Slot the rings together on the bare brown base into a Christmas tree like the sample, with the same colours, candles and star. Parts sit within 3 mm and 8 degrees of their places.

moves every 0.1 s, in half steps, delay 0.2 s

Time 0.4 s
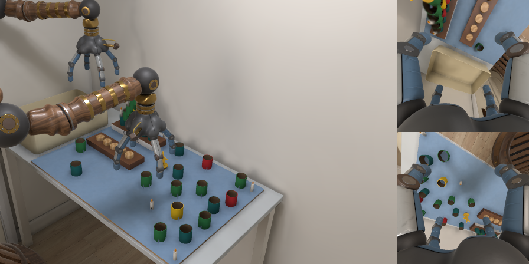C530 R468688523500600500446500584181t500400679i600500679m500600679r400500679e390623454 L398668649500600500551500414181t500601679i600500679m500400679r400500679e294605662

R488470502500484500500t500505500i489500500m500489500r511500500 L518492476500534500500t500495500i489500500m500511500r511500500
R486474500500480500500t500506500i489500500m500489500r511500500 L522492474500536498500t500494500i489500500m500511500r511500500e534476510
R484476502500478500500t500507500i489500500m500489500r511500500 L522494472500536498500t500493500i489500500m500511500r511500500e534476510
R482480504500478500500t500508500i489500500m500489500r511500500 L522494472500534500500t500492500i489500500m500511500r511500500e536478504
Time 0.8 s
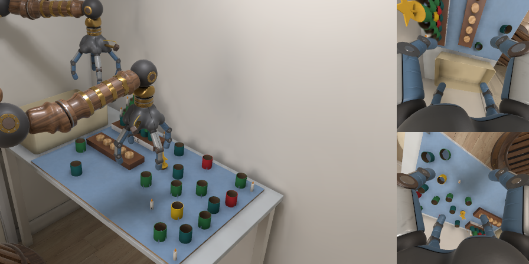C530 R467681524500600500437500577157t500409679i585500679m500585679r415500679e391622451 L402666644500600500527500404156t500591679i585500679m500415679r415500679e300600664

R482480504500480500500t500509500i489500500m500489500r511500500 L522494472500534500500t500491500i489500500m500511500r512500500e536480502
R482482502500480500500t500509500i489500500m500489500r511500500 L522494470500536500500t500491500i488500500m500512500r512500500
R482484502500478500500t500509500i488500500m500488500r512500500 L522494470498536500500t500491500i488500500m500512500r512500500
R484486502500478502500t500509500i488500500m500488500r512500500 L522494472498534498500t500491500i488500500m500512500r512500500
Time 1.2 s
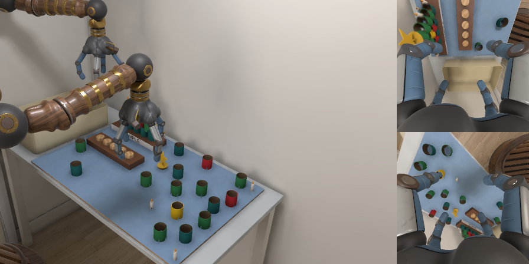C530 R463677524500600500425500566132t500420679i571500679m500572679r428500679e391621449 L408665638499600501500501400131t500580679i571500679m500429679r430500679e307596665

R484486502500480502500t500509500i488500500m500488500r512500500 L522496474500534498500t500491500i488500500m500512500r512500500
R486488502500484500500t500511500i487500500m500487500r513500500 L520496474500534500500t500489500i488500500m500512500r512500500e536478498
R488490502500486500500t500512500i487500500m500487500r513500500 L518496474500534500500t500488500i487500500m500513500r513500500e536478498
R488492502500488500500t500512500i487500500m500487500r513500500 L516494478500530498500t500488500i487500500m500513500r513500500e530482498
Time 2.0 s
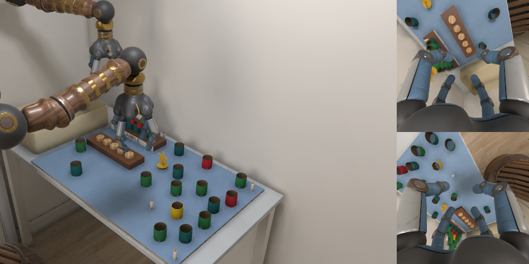C530 R459673525500600500412500547073t500449679i542500679m500542679r458500679e393619445 L417664627500600501456500410073t500550679i542500679m500458679r458500679e319589664

Rt500501500i495500499m500495499r505500499 L498498500t500496498i491500497m500509497r509500497
R496498500t500502499i491500498m500491498r509500498 Lt500498500i499500500m500501500r501500500
Rt500501499i501500500m500501500r499500500 Lt500495499i498500499m500502499r502500499
Rt500505499i499500499m500499499r501500499 Lt500495499i497500499m500503499r503500499
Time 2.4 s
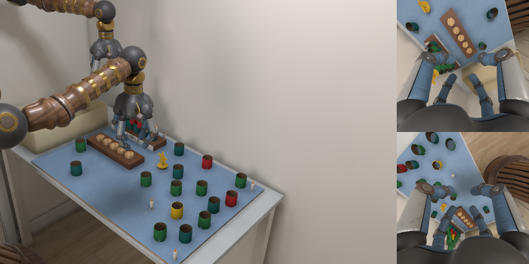C530 R459673525500600500411500547059t500457679i536500678m500536678r464500678e393619445 L417664627500600500453500412060t500544678i536500678m500464678r464500678e319589664

Rt500501500i504500501m500504501r496500501 Lt500501501i503500501m500497501r497500501
R496498500t500499501i500500501m500500501r500500501 Lt500500501i505500501m500495501r495500501
R494496500t500501500i496500499m500496499r504500499 L494498500
Rt500503499i493500498m500493498r507500498
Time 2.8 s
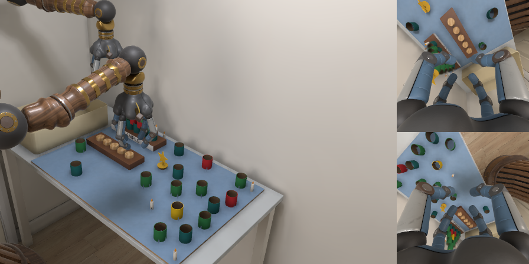C530 R459673525500600500412500547057t500460678i537500678m500537678r463500678e393619445 L417664627500600500453500412060t500542679i538500678m500462678r462500678e319589664

Rt500502501i502500501m500502501r498500501
Rt500501500i501500500m500501500r499500500
Rt500500501i505500502m500505502r495500502
Ri503500501m500503501r497500501
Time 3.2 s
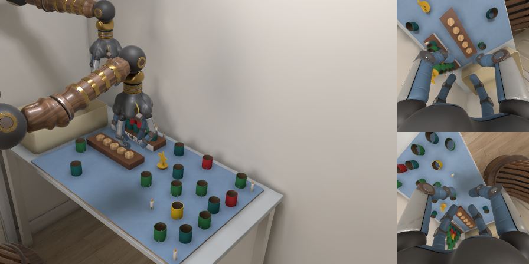C530 R458673525500600500412500547052t500462679i534500678m500534678r466500678e393619445 L417664627500600500453500412062t500541679i541500678m500459678r459500678e319589664

B502495503
B505487507
B508479511
B512471514
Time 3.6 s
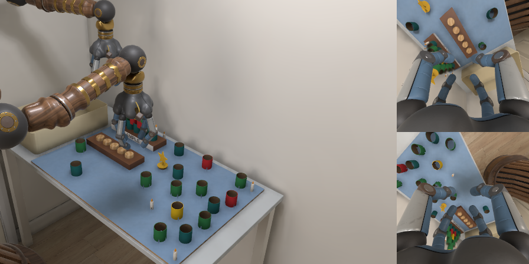C530 R459672526500600500411500546055t500462679i537500679m500537679r463500679e394619445 L417664627500600499454499411062t500541679i541500678m500459678r459500678e319589664

L504500494502500500500 B515463518
B517457522
L500498496 B519452525
B522448527
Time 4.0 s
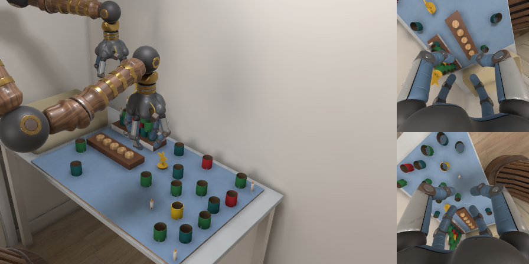C530 R474673526500600500409500541055t500462679i537500679m500537679r463500679e413619441 L426664624500600500459500409062t500541679i541500678m500459678r459500678e326589655

B523446529
B524444530
B524442530
B524443529
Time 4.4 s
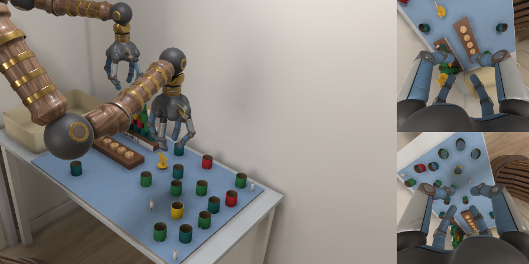C530 R494673527500600500405500533055t500462679i537500679m500537679r463500679e441619438 L437664622500600500467500406062t500541679i541500678m500459678r459500678e335589643

B523445529
B521447527
B519451525
B518457523
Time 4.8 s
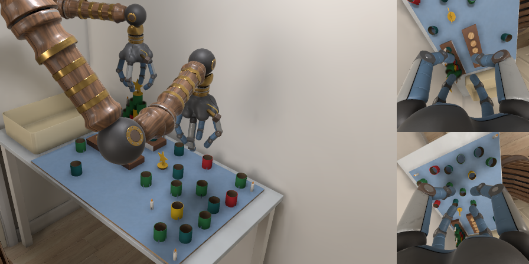C530 R515673531500600500403500524055t500462679i537500679m500537679r463500679e470619437 L451664619500600500476500403062t500541679i541500678m500459678r459500678e346589632

B516463520
B512469516
B509477512
B506485508
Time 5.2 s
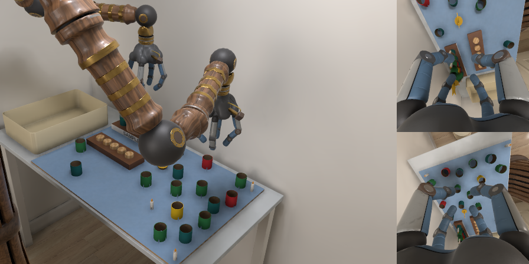C530 R528673534500600500402500519055t500462679i537500679m500537679r463500679e486619438 L458664619500600500481500402062t500541679i541500678m500459678r459500678e353589627

hold
hold
hold
hold
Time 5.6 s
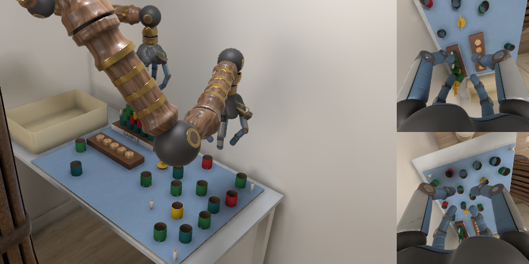C530 R532673535500600500401500517055t500462679i537500679m500537679r463500679e494619439 L461664619500600500483500401062t500541679i541500678m500459678r459500678e356589624

hold
hold
hold
hold
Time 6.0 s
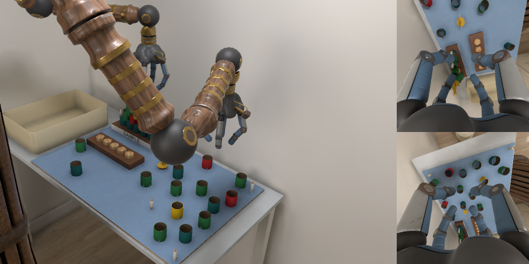C530 R532673536500600500401500517055t500462679i537500679m500537679r463500679e494619439 L460664619500600500483500401062t500541679i541500678m500459678r459500678e356589624

hold
hold
hold
R498502500 L498502500
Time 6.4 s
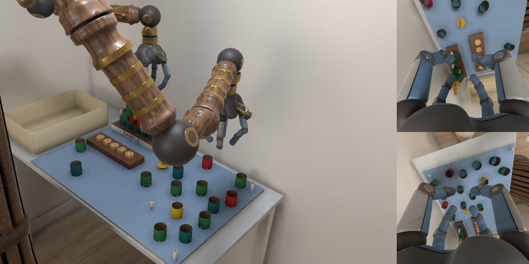C530 R532673535500600500401500517055t500462679i537500679m500537679r463500679e494619439 L461664619500600500483500401062t500541679i541500678m500459678r459500678e356589624

R498510500e504510506 L498510500e506510500
R498520498e504522506 L498520498e504522500
R498528498e506530504 L498530498e504532500
R498536500e506536504 L498536500e506538500
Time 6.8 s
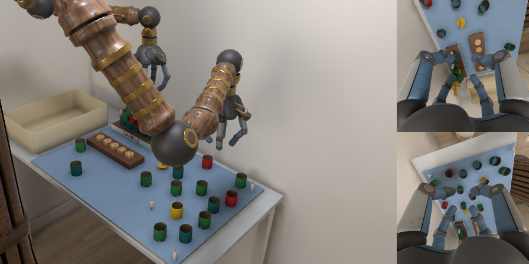C530 R532675535500600500401500517055t500462679i537500679m500537679r463500679e494622439 L461667619500600500483500401062t500541679i541500678m500459678r459500678e356592624

R496544500e502542506 L496544500e504544498
R496552500e500542506 L496552498e504546496
R496546498e502540504 L496548498e504542498
R496538498e504538504 L496540500e506540500
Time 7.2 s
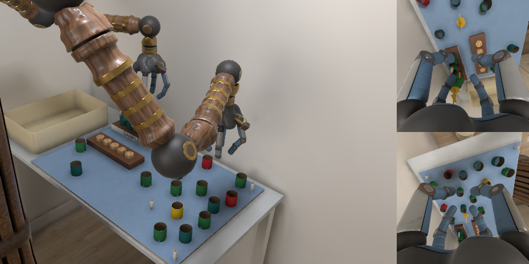C530 R532686535500600500401500517055t500462679i537500679m500537679r463500679e494631439 L461677619500600500483500401062t500541679i541500678m500459678r459500678e356601623

R498536498e504538506 L498536500e504540500
R498538500e504538506 L498538498e506540498
R496538500e504538506 L498536498e506538500
R496538500e504538506 L496538500e504538500
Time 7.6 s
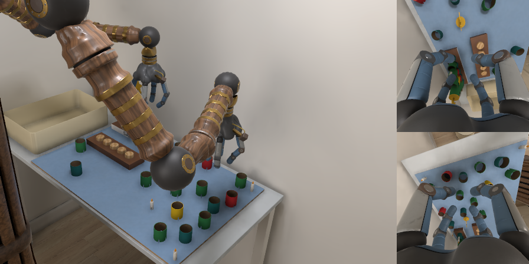C530 R532695535500600500401500517055t500462679i537500679m500537679r463500679e494640439 L461686619500600500483500401062t500541679i541500678m500459678r459500678e356610623

R498536498e504538504 L496538500e504538500
R498538498e504538504 L498540500e506540498
R498538498e506538504 L498538500e506540500
R498540500e506540506 L498538498e504540500
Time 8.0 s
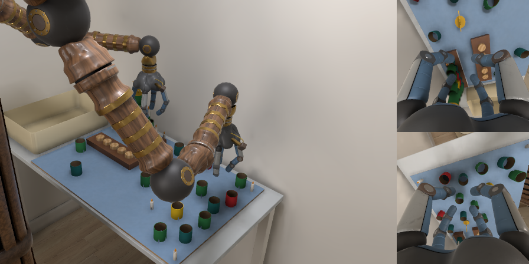C530 R532704535500600500401500517055t500462679i537500679m500537679r463500679e494648439 L461695619500600500483500401062t500541679i541500678m500459678r459500678e356619623

R498540500e504540506 L496540498e504542500
R496540500e504540506 L496540500e504542498
R496538500e504540504 L498540500e504540500
R498536498e504540504 L498538500e506540500
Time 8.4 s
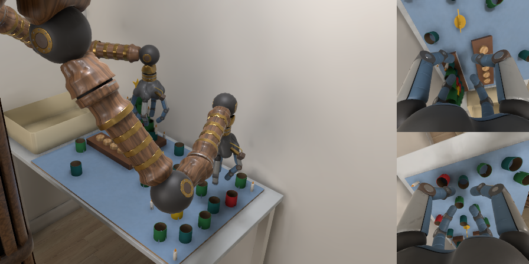C530 R532712535500600500401500517055t500462679i537500679m500537679r463500679e494655439 L461703619500600500483500401062t500541679i541500678m500459678r459500678e356626623

R498538498e504540506 L498538498e504540500
R498540500e504540506 L498538498e504540500
R496540500e504540506 L496540500e504542500
R498540498e504540504 L496542500e504542498
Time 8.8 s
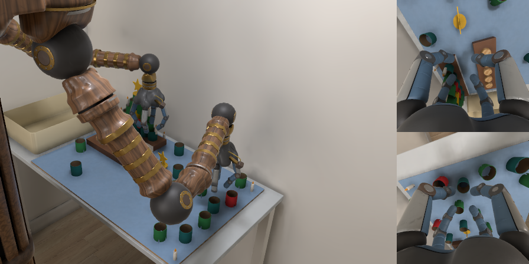C530 R532722535500600500401500517055t500462679i537500679m500537679r463500679e494667439 L461713619500600500483500401062t500541679i541500678m500459678r459500678e357638623

R498538498e504538504 L498540500e504540498
R498532500e506536506 L498532500e506536500
R498524500e508534506 L498524498e504532504
R498514500e506522504 L498514498e504520502
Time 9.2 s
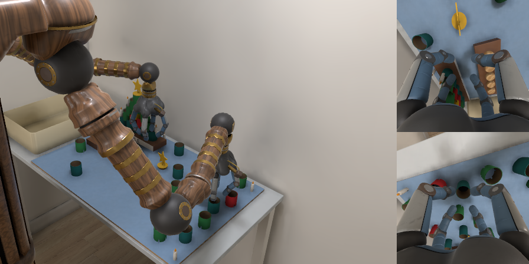C530 R532731535500600500401500517055t500462679i537500679m500537679r463500679e494676439 L461722619500600500483500401062t500541679i541500678m500459678r459500678e356647623

hold
hold
R496500498 L496500500
hold
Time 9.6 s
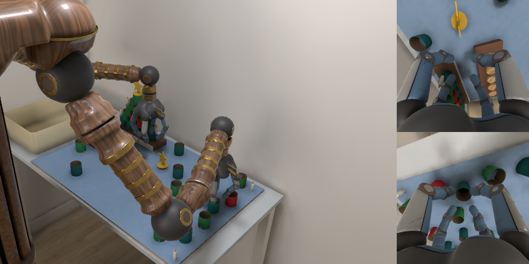C530 R532732535500600500401500517055t500462679i537500679m500537679r463500679e495679439 L461723619500600500483500401062t500541679i541500678m500459678r459500678e356649624

hold
R498510494 L490492498
R498522490 L476482494
R498526492 L448480490
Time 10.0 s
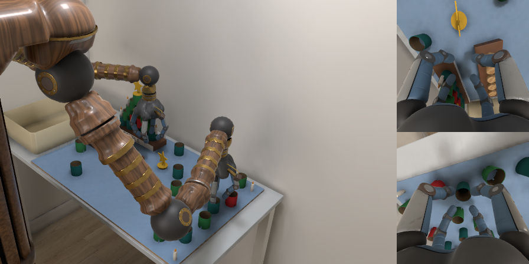C530 R532734535500600500401500517055t500462679i537500679m500537679r463500679e494679439 L460723619500600500483500401062t500541679i541500678m500459678r459500678e356649624

R498526498t500503500i497500500m500497500r503500500 L420484485
R496524500t500505500i495500500m500495500r505500500 L402490489e412510501
R496520500t500505500i495500500m500495500r505500500 L394494497t500498500i498500500m500502500r502500500e404506499
R498512500t500502499i498500499m500498499r502500499 L392496511i498500499m500502499e402502495
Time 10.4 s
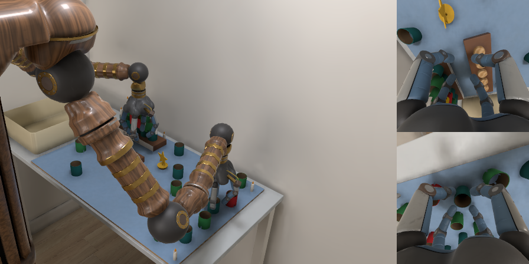C530 R532740534500600500401500517050t500465679i535500679m500535679r465500679e492680438 L445720617501600501483501401062t500541679i541500678m500459678r459500678e340651624

R498506498t500505498i493500497m500493497r507500497 L394500523t500496499i493500498m500507498r507500498e402498493
R498502498t500501500i498500500m500498500r502500500 L402502541t500501500i501500500m500499500r500500501e408490493
Rt500503499i495500499m500495499r505500499 L408502557t500498499i497500499m500503499r503500499e418486493
Rt500504499i494500498m500494498r506500498 L419502571t500500501i501500502m500499502r499500501e432480496
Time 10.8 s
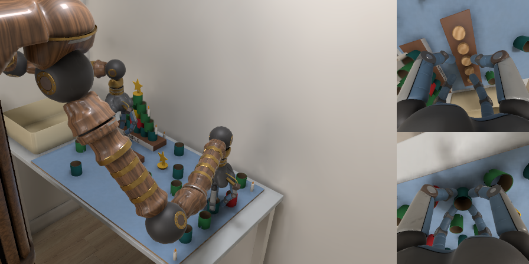C530 R532742534500600500401500517042t500469678i531500678m500531678r469500678e492681438 L425719620501600501483501401055t500538678i537500677m500463677r463500678e323652623

R498498500t500504498 L431506580t500499500i499500500m500501500r502500499e446478498
R500488500 L443508588t500496499i495500499m500505499r506500498e464478502
R498470500 L455508588t500500501i501500501m500499501r499500501e478480506
R488446506500504500500 L467510576t500501501i502500501m500498501e492486506
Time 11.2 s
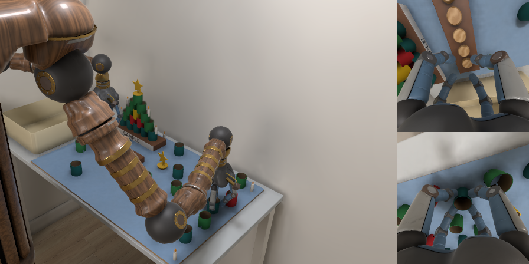C530 R532741534500600500401500517041t500470678i530500678m500530678r470500678e492680438 L407721639500600500483500401053t500537678i536500678m500464678r465500677e304647622

R474430518500510500500 L478512562e500490506
R456434532500520500500e534480522 L486514538
R440448546500528500500e554464524 L494514516
R432462554500530502500e560458532 L500510502
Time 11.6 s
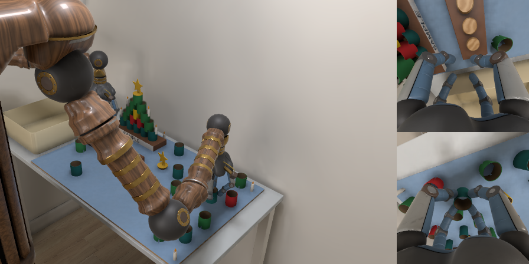C530 R526728539500600500403500525041t500470678i530500678m500530678r470500678e496678441 L402724653500600499483499401055t500537679i538500679m500462679r463500679e302644623

R426474557500532502500e556458542 L500502498
R424482557500532502500e552456548
R422486559502530502500e550454556
R420488559502530502500e542458564
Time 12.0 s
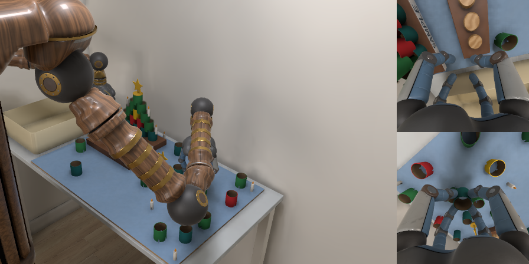C530 R511721551501600499412501547041t500470678i530500678m500530678r470500678e508669449 L402725654500600500483500401055t500537679i538500679m500462679r463500679e302645622

R420492559500530502500e529468572
R422494561502530502500e513482578
R422496561502530502500e489502578
R422498559502530500500e475512578
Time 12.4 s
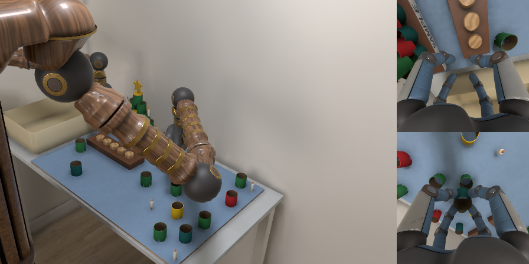C530 R493719565500600499425501566041t500470678i530500678m500530678r470500678e514662464 L402725654500600500483500401055t500537679i538500679m500462679r463500679e302645622

R420500557502530500500e485496580
R422500559502530500500e483494580
R424502559502530500500e467506580
R422504557502530502500e457514576
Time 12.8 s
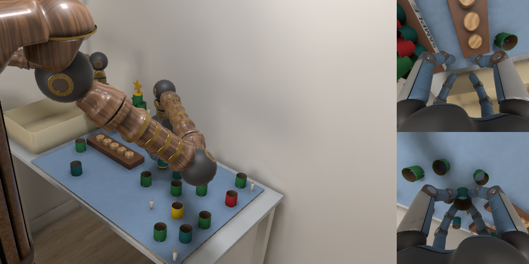C530 R476719579501600499443501582041t500470678i530500678m500530678r470500678e510663482 L401725654500600500483500401055t500537679i538500679m500462679r463500679e302645622

R422504557502530502500
R424504557502530500500
R426508557502530500500
R428510555502530500500
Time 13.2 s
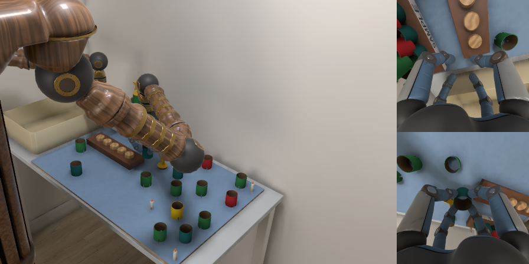C530 R461720591500600499461501592041t500470678i530500678m500530678r470500678e503665494 L401725654500600500483500401055t500537679i538500679m500462679r463500679e302645622

R432510550502530500500e454498560
R444512542504526500500
R460512532504520500500
R476514518502512500500
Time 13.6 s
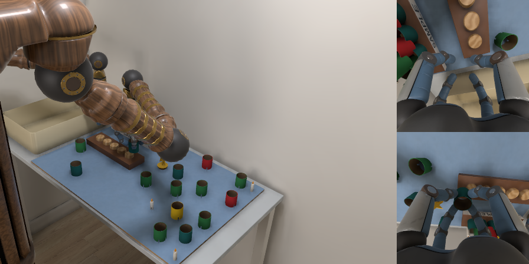C530 R444723604500600499485501599041t500470678i530500678m500530678r470500678e489666511 L401725654500600500483500401055t500537679i538500679m500462679r463500679e302645622

R490514508
R496508502
R500502498
hold
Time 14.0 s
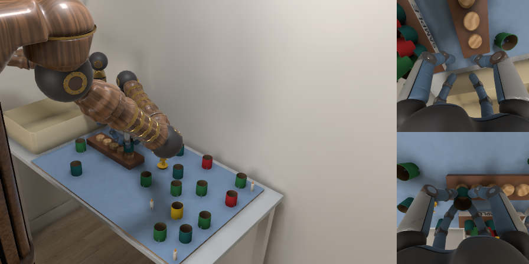C530 R440726607500600499491501600041t500470678i530500678m500530678r470500678e485666514 L401725654500600500483500401055t500537679i538500679m500462679r463500679e302645622

hold
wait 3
R504498496 L504498496
hold
R502498496 L502496496
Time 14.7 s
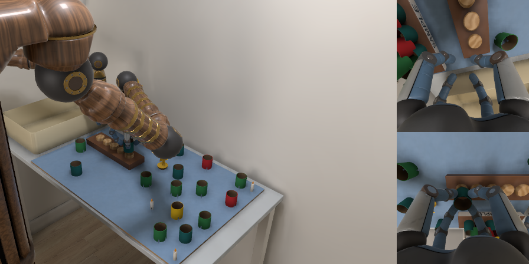C530 R440726607500600500491500600041t500470678i530500678m500530678r470500678e486666514 L401725654500600500483500401055t500537679i538500679m500462679r463500679e302645622

hold
hold
hold
hold
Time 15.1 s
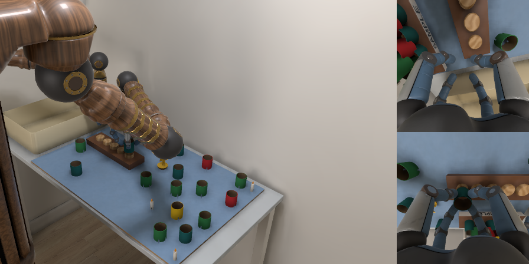C530 R440726607500600500491500600041t500470678i530500678m500530678r470500678e486667514 L402725654500600500483500401055t500537679i538500679m500462679r463500679e303645623

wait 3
R502504494502500500500
R504508494
R502512494
R500514496
R500516498
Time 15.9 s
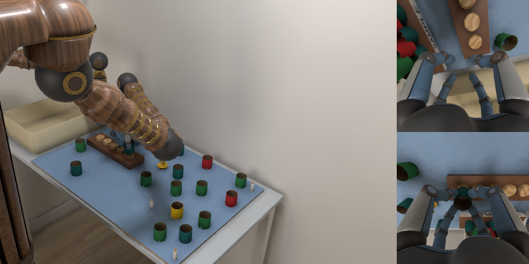C530 R441728607500600500491500600041t500470678i530500678m500530678r470500678e486667512 L402725654500600500483500401055t500537679i538500679m500462679r463500679e303645623

R500518498t500502499i496500498m500496498r504499498
R500516496t500501500i499500500m500499500r501500500
R500514496t500499500i501500500m500501500r499500500
R500510498t500499500i501500500m500502500r499500500
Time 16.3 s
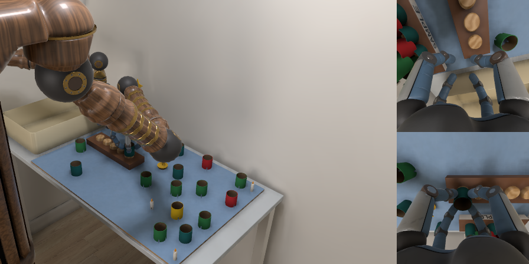C530 R441732606500600500491500600041t500469678i530500678m500530678r469500678e485669512 L402725654500600500483500401055t500537679i538500679m500462679r463500679e303645623

R500506498t500498500i502500500m500502500r498500500
Rt500497500i503500500m500503500r498500500 L502494496
R500498496t500497500i503500500m500503500r497500500 L504488492
R500484496i503500500m500503500r497500500 L512484484
